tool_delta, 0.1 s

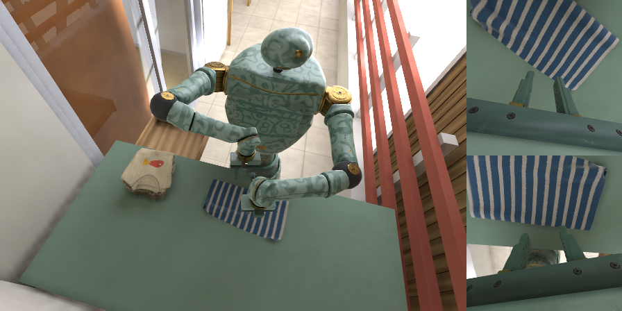R 85 859 506, 1 99 -11, -100 1 -3, 47. L 121 861 356, -2 99 11, 100 1 4, 33. Base. Camera 1811, 4 82 57, 100 -5 0

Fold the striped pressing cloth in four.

R506524505501501482500 L491517504502500483500 B500500500
